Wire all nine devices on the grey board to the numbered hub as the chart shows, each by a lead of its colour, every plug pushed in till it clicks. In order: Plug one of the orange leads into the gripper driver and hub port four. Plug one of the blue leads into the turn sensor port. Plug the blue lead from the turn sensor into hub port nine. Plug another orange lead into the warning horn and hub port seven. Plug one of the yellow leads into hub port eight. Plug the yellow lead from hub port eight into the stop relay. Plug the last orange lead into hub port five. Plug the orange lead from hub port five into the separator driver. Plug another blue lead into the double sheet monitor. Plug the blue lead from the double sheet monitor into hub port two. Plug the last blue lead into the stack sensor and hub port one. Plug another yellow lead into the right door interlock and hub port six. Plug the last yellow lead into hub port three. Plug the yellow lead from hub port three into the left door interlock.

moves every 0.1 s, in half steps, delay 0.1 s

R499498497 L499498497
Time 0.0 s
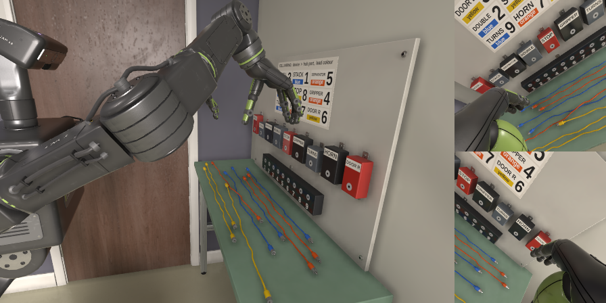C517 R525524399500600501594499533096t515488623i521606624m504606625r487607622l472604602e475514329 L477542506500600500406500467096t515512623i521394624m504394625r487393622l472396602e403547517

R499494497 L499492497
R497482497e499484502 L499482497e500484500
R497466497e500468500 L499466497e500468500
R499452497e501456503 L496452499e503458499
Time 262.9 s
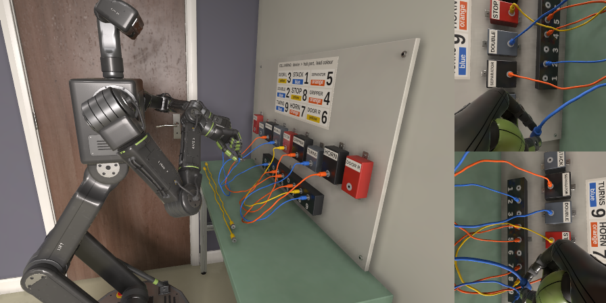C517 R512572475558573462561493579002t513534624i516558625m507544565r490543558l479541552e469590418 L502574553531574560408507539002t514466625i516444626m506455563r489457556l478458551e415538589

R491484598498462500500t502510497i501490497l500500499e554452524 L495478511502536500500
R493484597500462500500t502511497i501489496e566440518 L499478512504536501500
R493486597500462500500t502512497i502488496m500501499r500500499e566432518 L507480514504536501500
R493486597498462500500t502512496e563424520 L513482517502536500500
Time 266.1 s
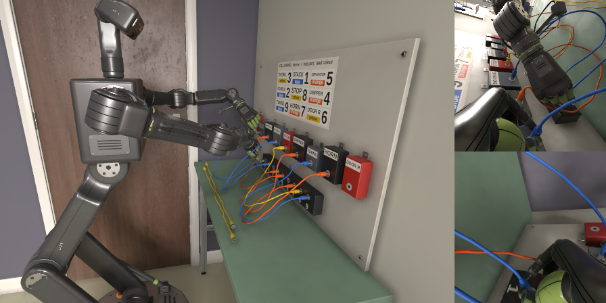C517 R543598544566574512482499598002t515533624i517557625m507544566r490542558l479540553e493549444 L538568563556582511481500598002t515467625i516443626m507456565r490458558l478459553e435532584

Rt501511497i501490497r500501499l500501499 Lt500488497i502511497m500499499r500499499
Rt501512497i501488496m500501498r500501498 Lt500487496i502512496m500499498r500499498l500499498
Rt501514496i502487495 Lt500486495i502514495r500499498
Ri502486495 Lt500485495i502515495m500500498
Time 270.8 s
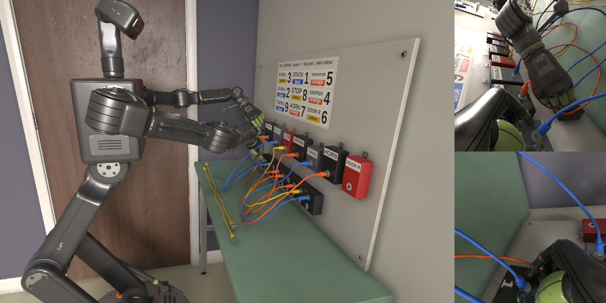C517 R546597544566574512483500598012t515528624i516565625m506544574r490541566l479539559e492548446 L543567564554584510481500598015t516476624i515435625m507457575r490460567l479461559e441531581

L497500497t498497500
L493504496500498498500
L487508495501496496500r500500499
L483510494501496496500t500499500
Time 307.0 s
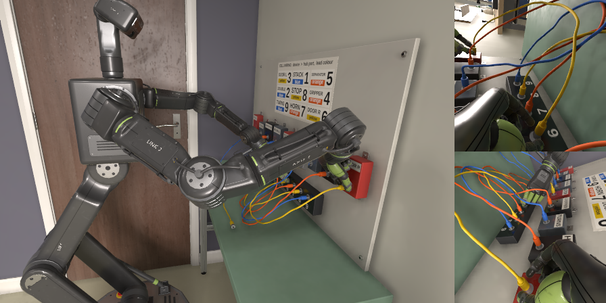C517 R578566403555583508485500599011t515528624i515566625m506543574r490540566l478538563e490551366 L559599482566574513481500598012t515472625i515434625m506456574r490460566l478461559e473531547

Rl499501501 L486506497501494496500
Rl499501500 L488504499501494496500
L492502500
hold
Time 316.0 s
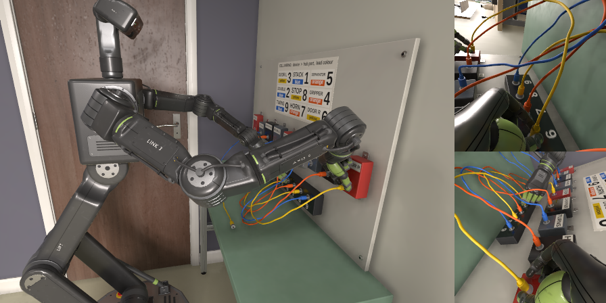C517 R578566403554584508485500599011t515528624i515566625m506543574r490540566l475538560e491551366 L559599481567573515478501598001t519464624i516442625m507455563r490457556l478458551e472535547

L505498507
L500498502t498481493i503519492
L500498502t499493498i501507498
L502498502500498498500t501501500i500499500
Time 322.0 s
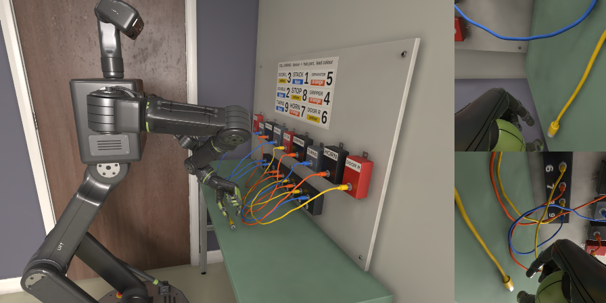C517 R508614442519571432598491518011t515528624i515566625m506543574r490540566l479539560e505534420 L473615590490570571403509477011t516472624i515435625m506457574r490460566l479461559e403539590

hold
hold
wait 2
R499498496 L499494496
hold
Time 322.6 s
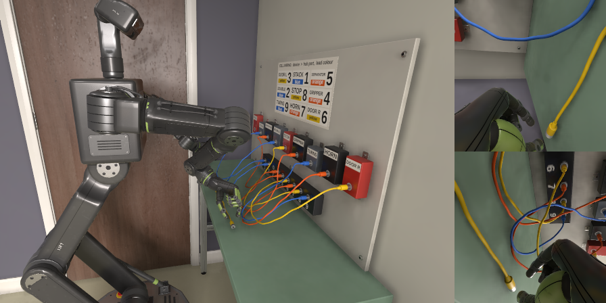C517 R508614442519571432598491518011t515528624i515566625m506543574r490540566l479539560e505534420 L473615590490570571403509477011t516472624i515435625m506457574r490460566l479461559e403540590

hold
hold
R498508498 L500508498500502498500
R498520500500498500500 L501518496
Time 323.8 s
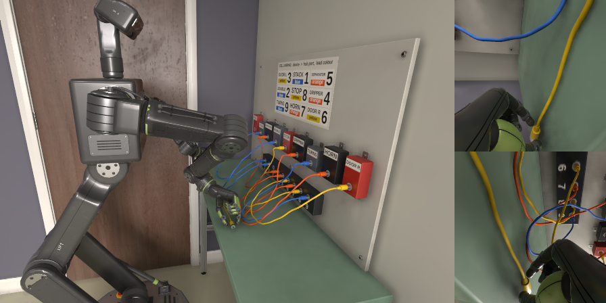C517 R508621442520570432598491519011t513529624i515566625m506543574r490540566l479539560e504540421 L473623590492570571403510479010t514471624i515435625m506457574r490460566l479461559e406543589

Ri500495500
Ri500495500 Lt501496500i500504500
Rt503507500i500495500 Lt501496500i500505500
Rt503507500i501495500 Lt502496500i501504500
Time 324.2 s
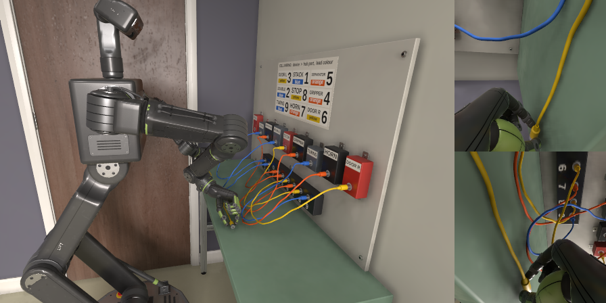C517 R508621442520570432598491519006t512531625i515561626m506543574r490540566l479539560e504540421 L473623590491570571403510479005t513468624i515439625m506457574r490460566l479461559e406544589

Rt503508499i501494500 Lt502496500i501505500
Rt504505499i501496499 Lt502498499i501502499
Rt504510497i501492497m500500498r500501498l500501498 Lt502494498i501507498m500500499r500500499
Rt504514495i502488495m500500497r500500497l500500497 Lt502489497i501511496m500500497r500500497l500500498
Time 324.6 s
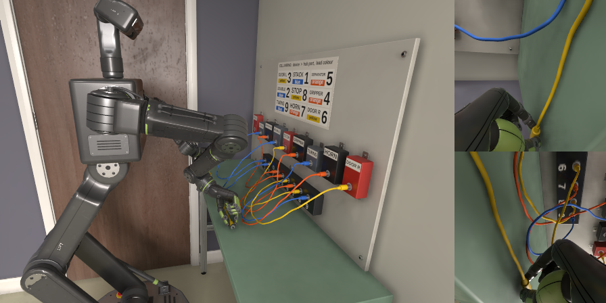C517 R508621442520570432598491519002t512533625i516558626m506543574r490540566l479539560e504540421 L473623590492570571403510479003t514467624i516441626m506457574r490460566l479461559e406544589

Rt504515495i502487495m500500497r500500497 Lt502493498i501506498l501500497
Rt504515495i502486495m500500497r500500497l501500497 Lt502495499i501504499m500500497r500500497
Rm500500497r500500497 Lm500500497r500500497l501500497
Rm500500497r500500497l501501498 Lm500500497r500500497
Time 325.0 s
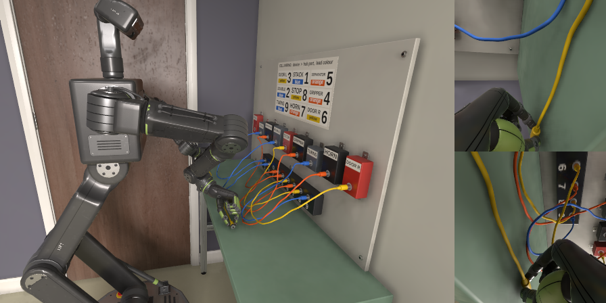C517 R508622442520570432598491519001t512535624i516558625m506544570r490540562l479539556e504540421 L473623590492570571403510479002t514466624i516442625m506456571r490460563l480461556e406544589

Rm500500497r500500497l500500498 Li500505498m500500497r500500497l500499499
hold
R498500498m500500497r500501497l500500498
R498498498 L498496498m500500498r500499499l500499499
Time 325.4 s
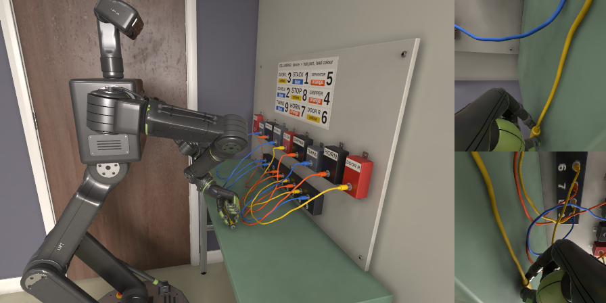C517 R508622442520570432598491519001t512535624i516558625m506544567r491540559l479539554e504540421 L473623590492570571403510479002t514466624i516442625m506456568r490460560l479461555e406543589

R498494498m500500497l500501498 L498492498
R498488500t504513496i502488496r499501499 L501486496
R497478503t502509498i501492498m500501498l500501499 L500478492
R493464513t502507498i501493498m500501500r499502500l500501500 L500466484
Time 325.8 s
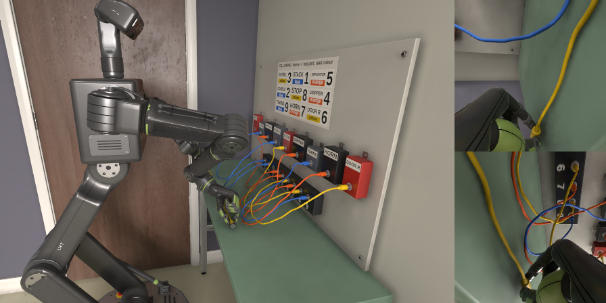C517 R508620442520570432598491519001t513535624i516558626m507544564r490541557l479540551e504539421 L474621589492570571403510479002t515466624i516442625m506456566r490459559l479460554e405543589

R489448524500498500500m500500501r500501501l500501501 L500452473500502500500
R484428535500490500500m500500502 L501440467500512500500
R483414539498480500500l501500501e501440523 L505436466500524502500
R484412537498470502500e500430520 L510440474502532502500
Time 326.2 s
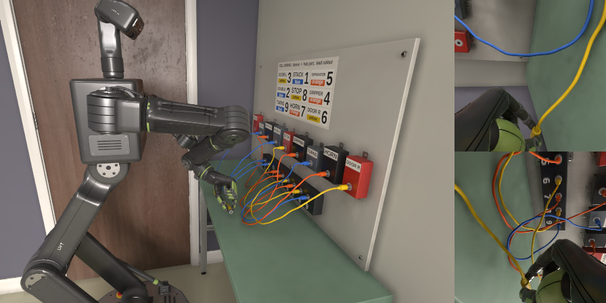C517 R505608448523570433597491524002t513534625i516558626m507544565r490542558l478542552e505533423 L474611584496570571402509485002t515466624i516442625m506456566r490459559l479460554e403540590

R485420530498466502500e498430510 L512450482502534502500
R488422526498464502500 L517456489502536502500t500494498
R491422525498462502500 L522456493502536500500r499499499
R492424527500462502500t501508498m500500501r500500501 L523458497502536500500t500492498i501506498l500499499
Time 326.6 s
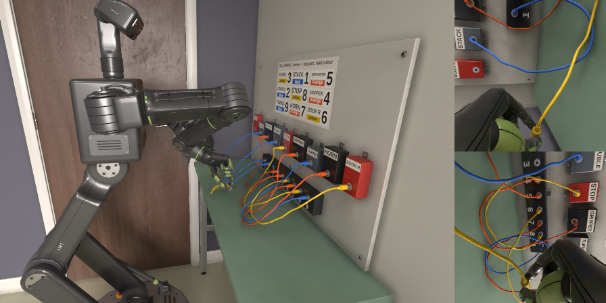C517 R503590456539569440587492548002t513534625i516558626m507545565r490542558l479541553e504518425 L478601581513570571401508510002t515466624i516442625m506456566r490459559l479460554e395533591

R495428532500462502500 L523458497500536502500t500491498i501508498m500499498r500499498
R502440546498462502500e488436489 L523458497500536502500t500490497i501509497r500499498l500499498
R510452556498462502500e488448491 L525458499502536502500t501489497i502511497m500499498
R517464563498462502500t501509498i501491497r500500499e490460492 L524460501502536502500t501488496i502512496
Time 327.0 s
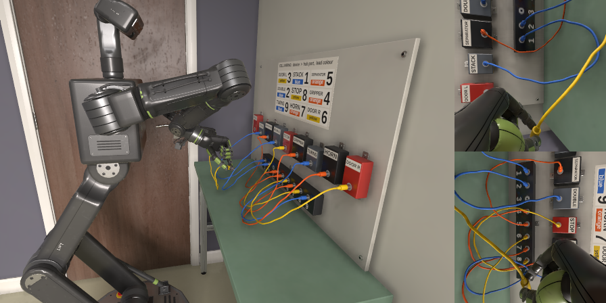C517 R504576465554569452570495571002t513534625i516558626m507545566r490542559l479541553e503504422 L484592580530570565407506536002t514465624i516442625m506455564r490457557l478458552e387527590

R522472566500462502500t502511497i502490496m500500499 L525458499500536502500m500500499r500499499
R524476569500462502500t502512497i502489496m500500498r500500498l500500499e502498480 L523460497500536502500t502487496i502513496
R524478567500462500500t502514496i502488496m500500497r500501498e507510477 L523460497502536502500
R524480560500464500500t502515496i502487496 L523462499502534502500
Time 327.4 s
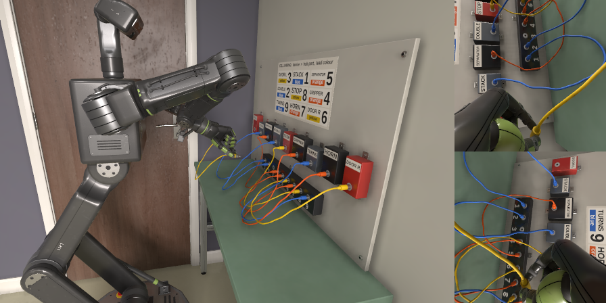C517 R509570481565569468547497588002t513534625i516557625m507545565r490542558l479541552e501498419 L490584580545570556420504560001t514465624i516442626m506455563r490457556l478458551e382523589

R523484554500468502500t502515495i502486495l500501499 L521464498502530502500
R526490549500470502500 L518466500502528500500
R530504539500470502500 L519468498500528500500t502489497i502510496
R536516532500470502500 L519468496500530502500t501491498i501508497m500500499l500500499
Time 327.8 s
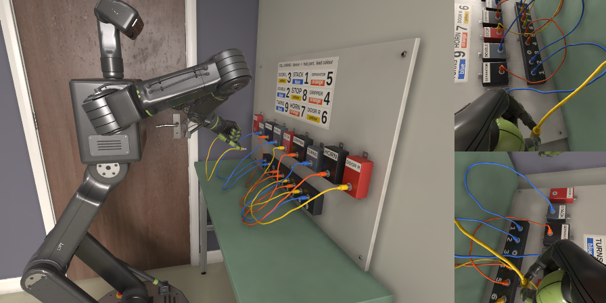C517 R515568493570569483525498597001t512534625i516557626m507545563r490543556l478542551e502498416 L496577581555570545435503576001t514465624i516443626m506455563r490457556l478458551e382522589

R544534524502468502500e509522477 L522466495502532502500t501494498i500505498m500500501l501500500
R552548515502464502500e513534468 L526460495502536500500i500506498r500501501l500500501
R556556506500462502500e514542466 L529460498502538502500t501492498i501508498
R556562504500462502500 L535462499502538502500t502491498i502509497
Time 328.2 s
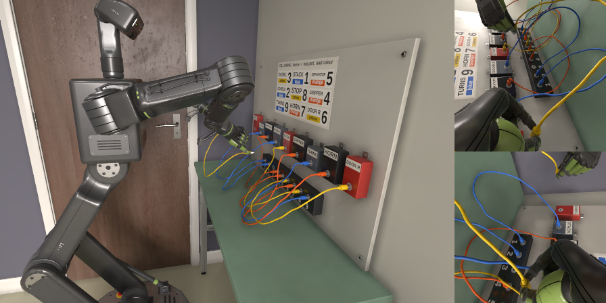C517 R525575500572570500501499600001t512534625i516557626m507545563r490543556l478542551e504503411 L501570580564570532454501589002t514466624i516442626m506455564r490457557l478458552e386524590

R561568513500466502500 L551474503500534500500t502490497i502511496r500500499
R564572526500472502500t504516495i502487495r499500499 L567484511500528500500t501491497i501509496m500500499l501500499e589526505
R553566546500484502500e505562544 L579502515502518500500t501494498i501505498e597522499
R539556564e500564566 L580510518m500500501r500500501l501500500
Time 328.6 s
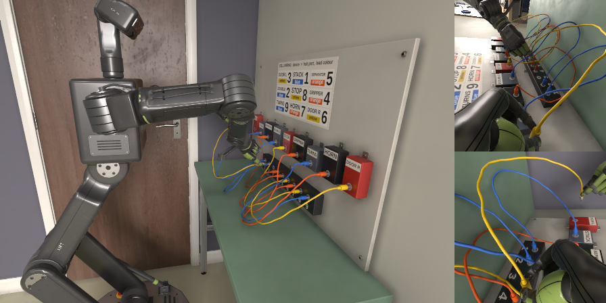C517 R538590505569570515478501598001t513534625i516557626m507545563r490543556l478542551e506513409 L514565582569571516476501597002t514466624i516442625m506455564r490457556l478458551e400529592

R523540562 L565514512i501506498m500501502l500501501
R511524545 L545510508t501492498i501508498
R503512523t503514496i502488496 L522504503t501493498i500507498m500500499
R499504506t503510498i501492498 Lt501494499i501506499m500499500
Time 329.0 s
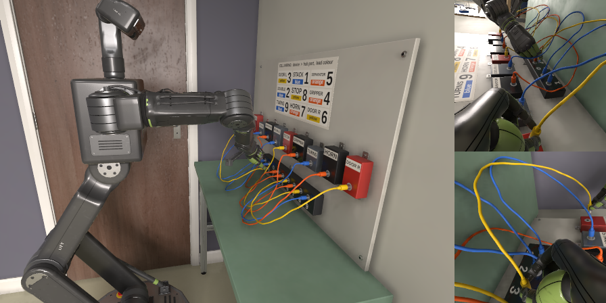C517 R544597517569571516477500597001t513534625i516557625m507545563r489543556l478542551e505522421 L527569585569571516477500597002t514465624i516442625m506456565r490458557l478459552e416532590

Rt503508498i501494498m500500501r500500501l500499501 L498496498i501506498m500500501
R498498498i501493498 Lr500500501l501500501
Rt502509498m500500502r500499502l501499502
hold
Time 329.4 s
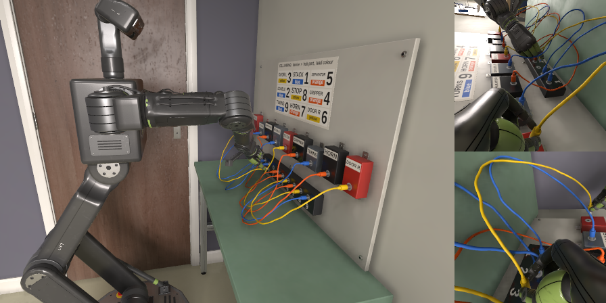C517 R544598517569571516477500597002t514534625i516559626m507545564r490543557l478541552e505523422 L527569585569571516477500597002t514466625i516442625m506456566r490458558l478459553e417533590

hold
hold
hold
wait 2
L508496500498496508500
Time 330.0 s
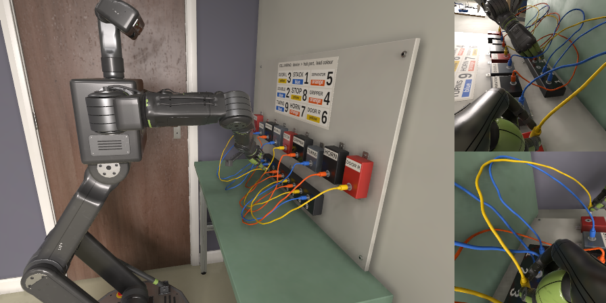C517 R544598517569571516477500597002t514535625i516559626m507545565r490542558l479541553e505523422 L527569585569571516477500597002t514466625i516442625m506456566r490458558l479459553e417533590

R500498498500498500500 L518494504497494514500
R508498500498496502500 L522494503497494514500
R516496501497494503500 L520494504497496512500
R520494502499492504500 L514494503
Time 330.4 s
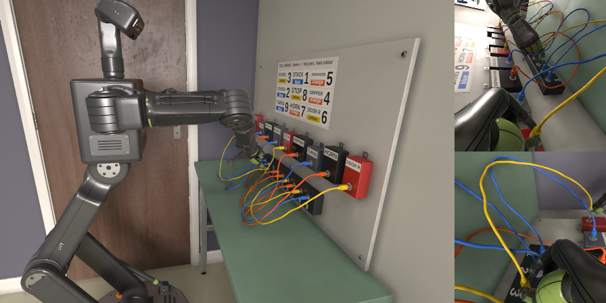C517 R545598518568571517475501597002t514535625i516559626m507545565r490542558l479541553e505522423 L531569586562577517473500596002t514466625i516442625m506456566r490458558l479459553e423532588

R518494502499494504500 L508496500500498502500
R514494501500496502500 L504496499499498504500
R508496500 L504494499499500506500
R507498497499500504500 L504494499497500512500t501493498
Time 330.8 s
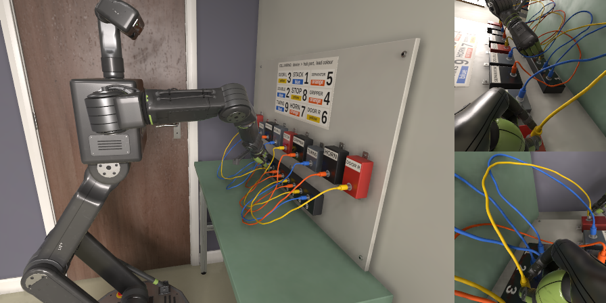C517 R548597519566573519471501596002t514535625i516559626m507545565r490542558l479541553e504519427 L533569587559579517473500596001t514466625i516442625m506456566r490458558l479459553e427532587

R507498497 L507496497497500516500t501492497i501507498
Rt501510497i501490497 L505496497t501491497i501508498m500500499r499500499l500499499
R503498497500502502500t501512496i502489496 L501498496499500504500t500490497i501509497m500499498r499500498
Rt501513496i502487496m500500499r500501499l500500499 Lt501495499i501506498l500499498
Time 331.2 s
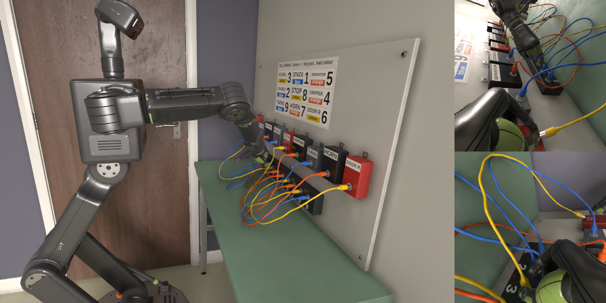C517 R549597519565574519471501596002t515535625i516559626m507545565r490542558l478541553e503518429 L534568587553584515473500596000t515460623i517448624m506456565r490458558l479459553e432530585

Rt501514495i502486495m500500498r500501498 L498496498t500502502i499499502m500501510r500502509l500502507
Rt501515495i502485495l500501499 Lt500501502i499499502
Rt502516495l500501499 Lt500499501i500502501
Lt500496500r500500502
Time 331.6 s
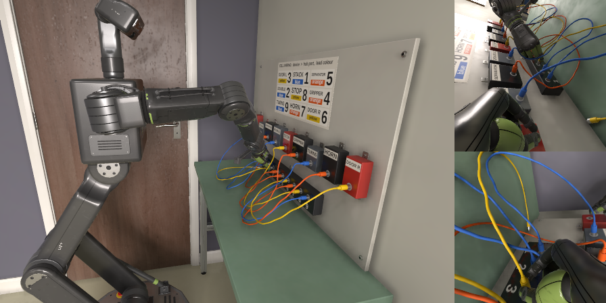C517 R549597519565574519471501596001t515535625i516558626m507545563r490543557l478542552e503518429 L534568587552584515473500596000t515461624i516446626m506457573r490460565l478461558e433530585

Ri503485495 Lt500495498i501506498m500500499l501500500
Lt501490497i502512496m500500497r500500497l501500498
R498498498500500500500 Lt501486495i502515494
Lm500500497r500500497l501500497
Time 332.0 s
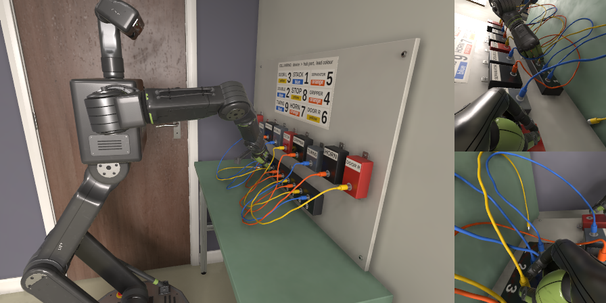C517 R549597519565574519471501596001t515535625i517559626m507545563r490543556l478542551e503518429 L534568587552584515473500596000t515459624i517449626m506457572r490460565l479461558e433530585

Lm500500497r500500497
Lt502487495i503512495m500500497r500500497l501500498
Lt502488495m500500497r500500497l500500498
Rt502521492i503479491 Lt501495498i501505499m500500497r500500497l500500498
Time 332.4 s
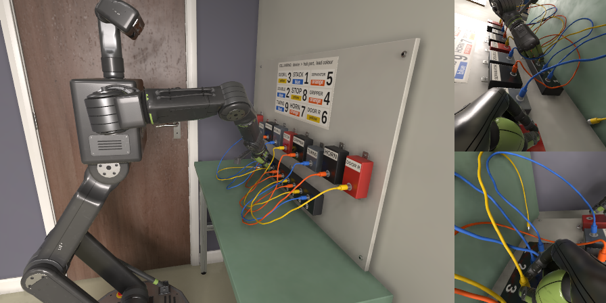C517 R549597519565574519471501596001t515535625i517559626m507545563r490543556l478542551e503518429 L534568587552584515473500596000t514459624i518449625m506457569r490460561l479461555e433530585

R501496496t503529488i504472487 Lt500498499i498503499m500500497l500500498
R503496497t503529487i502471486 Lt500498499i499503499m500499498r500499499l500499499
R504496499 Lm500499500r500498500l500499500
R513496499 Lm500500502l500499501
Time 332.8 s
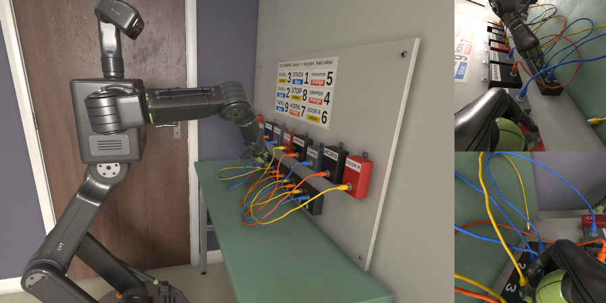C517 R549597519565574519471501596000t515536625i518558626m507545563r490543556l478542551e503518429 L534568586552584515473500596000t514460624i518449626m506456565r490460559l479460553e433530585

R521496498 Lt500497498i500502499r500499501
R527496498 Lr500500501
R526496495
R526496493
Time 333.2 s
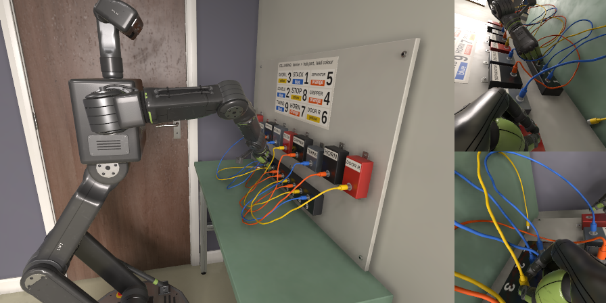C517 R551597520565574519470501596000t517536625i518558626m507545563r490543556l478542551e502517431 L533568587552584515473500596000t514462624i518451625m506456568r490458560l478459554e433530585

R520498494 Ll501501501
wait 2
Li500499500
R516498493
R507498495
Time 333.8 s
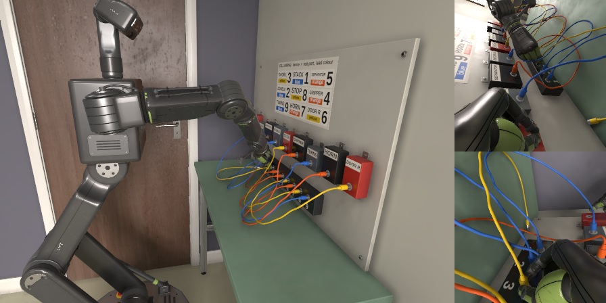C517 R552597520565574520470501595000t517536625i518558626m507545563r490543556l478542551e502518432 L533568586552584515473500596000t514462624i518451625m506456568r490459560l479460555e433530585

R501498496t501526488i503473487
R501498496t500516494i501484493m500500503r500499502l500499501 Lt500496499
Rt499500498i499499498m499499508r500498506l501499504
Rt499493500i498507500m499500507r500498508l501498505
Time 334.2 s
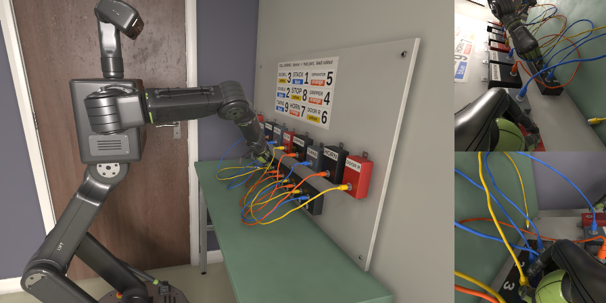C517 R551597520565573519471501596001t516536624i517558626m507544564r490543557l478542551e503518431 L534568586552584515473500596000t514462624i518451625m506456568r490459560l479460555e433530585

Rt499492500i498507500m500500504
R501496496t499492500i498507500m500500502r500499504l500499503
Rt500497500i500503500m500500502r500500502l500500502
Ri500501500m500500502 Li500498500
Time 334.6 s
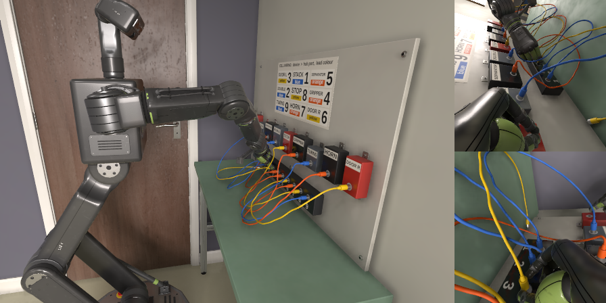C517 R552597520565573519471501596011t515528624i515565625m506544571r490540565l478540557e503518431 L534568587552584515473500596000t514462624i518451625m506456568r490459560l479460555e433530585

R499498494t500501500i500499500m500500502l501500502 L497496497
R493496492m500500502 L491494496
R485492493l501500502 L483490492
R477484491 L477486491t500496498
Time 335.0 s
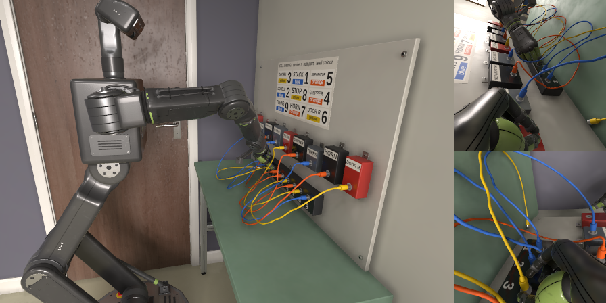C517 R551596520566573519471501596012t515528624i515566625m506544574r490540566l479539559e503517430 L533568586552584515473500596000t514462624i518451625m506456568r490459560l479460555e432530586

R468478489e504486480 L475486491t500497498i500497500m500500501
R452472485l500499500e508490463 L481498492t500504500i500491502m500500503r500500502l500500501
R434466482e509488461 L488512491t500512500i499481502m500500505r500501504l500500503
R419456478e505476458 L490522492t500515500i499478501m500500506r500501505
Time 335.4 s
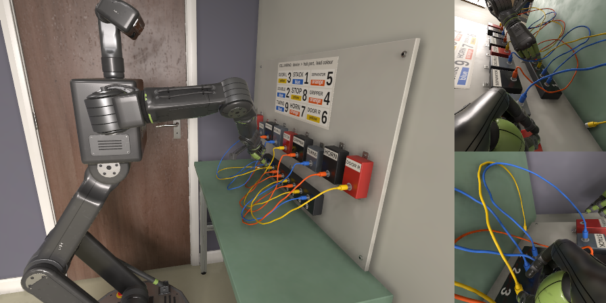C517 R543592517565574519472501596012t515528624i515565625m506544574r490540566l479539560e504515424 L529567585552584515473500596000t514464623i518449626m506456570r490459561l479460556e427530587

R407450478e503472460 L490528492t500511500i497484499m500500504r500501503
R405448477502502500500e501476466 L487534493499500496500t500504500i498494499r500500502l500500502
R410448470502504500500e499474467 L488538491499502494500
R424446453502506498500e497470456 L491542494500502492500t501499501
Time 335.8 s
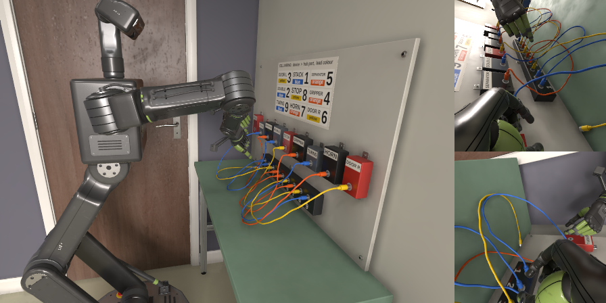C517 R523581513565574519472500596012t515528624i515565625m506544574r490540566l478539560e505510414 L527574584554583514473501596018t514477623i516430626m506456574r490460566l479460559e424532588

R451448432502506498500 L498544491498502491500l500501501
R488454413504506501500 L499546494498500489500t500499501i499500500
R518460401504506501500 L504546493500500490500t500499500
R527464395502508500500 L503546495500502492500t500499500
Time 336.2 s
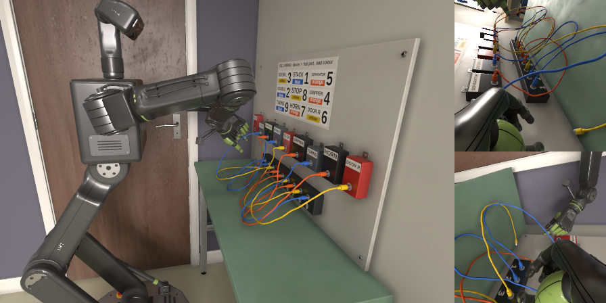C517 R516571498566573518476497597012t515528624i515565625m506544574r490540566l478539560e504505401 L526584583559579513474504596017t515476624i515430626m506456574r490459566l478461560e421537588

R527464397502508500500e468470405 L505544495498502491500
R528464400502506500500e458468403 L505546497498500489500t500499500
R528464400502506500500e450470403 L505548497500500490500
R526464399502506500500e442472410 L507546495500502492500
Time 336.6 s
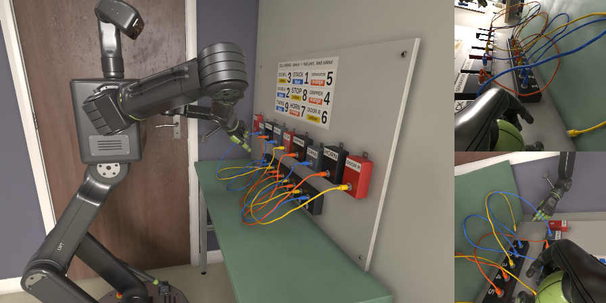C517 R522564476567572516481495598012t515528624i515565625m506544574r490540566l478539560e497499378 L528595582564576512475506597016t515474624i515430626m506456574r490459566l478461560e421543587

R529462398502506498500e434476410 L509544496498502491500
R529464396502508500500e431492411 L513544497498502491500
R528464400502508500500e430502419 L517540496500500492500
R528462400502506498500e426506425 L523536497
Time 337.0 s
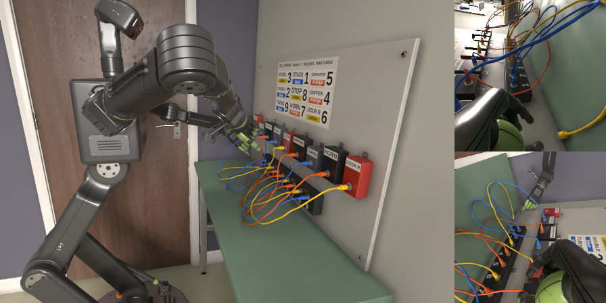C517 R528556454568572515486493599012t515528624i515565625m506544574r490540566l478539560e483496357 L531605582569572510477509597016t515474624i515430626m506456574r490459566l478461560e424549584

R530464398502506498500e427520431 L525532499500500498500
R530462398502508500500e431546432 L525524499
R528464402502506500500e440578438 L523520499
R524466407502504500500e450584450 L518514500
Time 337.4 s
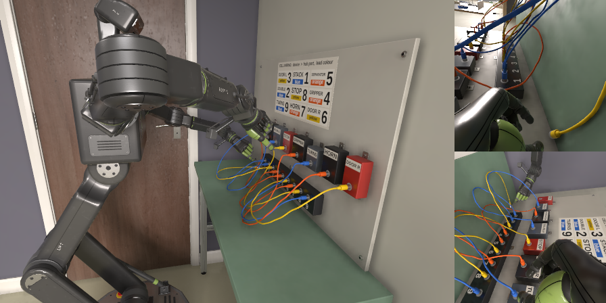C517 R534548433569571513490491599012t515528624i515565625m506544574r490540566l478539560e467501341 L536612582570571510477510597016t515474624i515430626m506456574r490459566l478461560e431555579

R520472418e460564467 L514512501
R516478438e475540482 L510510500
R511484461 L506508499
R504490482
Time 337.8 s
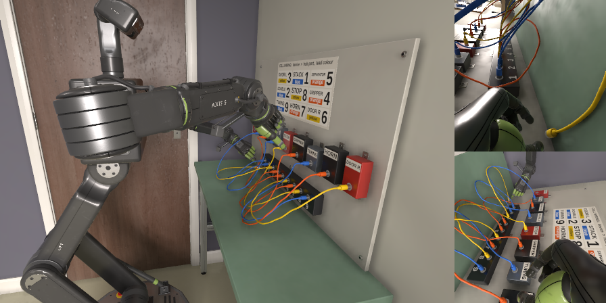C517 R538543417569571514491490599012t515528624i515565625m506544574r490540566l478539560e458516333 L539615582570571510477510597016t515474624i515430626m506456574r490459566l478461560e437556576

L500498502
hold
hold
hold
L500504500500498498500t500498500i500503500
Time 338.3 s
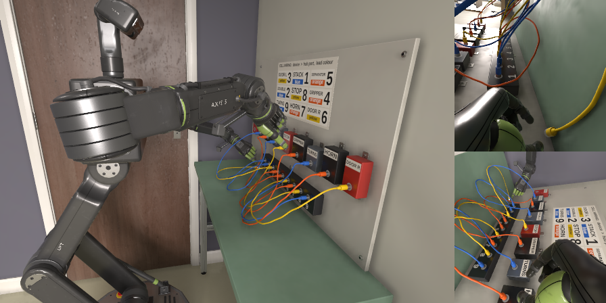C517 R539542416569571513492490599012t515528624i515565625m506544574r490540566l478539560e457517333 L540615582570571510477509597016t515474624i515430626m506456574r490459566l478461560e438556575

L504514501500496498500t501497499i501505499m500500499l501500499
L506522499500494500500t500498500i500502500m499500500l501500500
L509524498500494500500t500496499i500504499m500500499r500500499l500500499
L504522499t501493499i501508498m500500497r500500497l500499498
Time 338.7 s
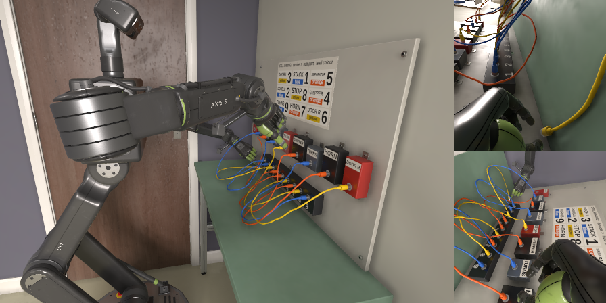C517 R539542416569571513492490599012t515528624i515565625m506544574r490540566l478539560e458517333 L541618582570570512474510596012t515472624i515433626m506456574r490460566l479461560e440558573

L500520498500498500500t500499500i500502500m500500501r499500500l500499500
L498514502t500497499i500503499m500500499r500500499l500500499
L498508500t500504501i499494501m500500502r500500502l500500501
L498502500t500504501
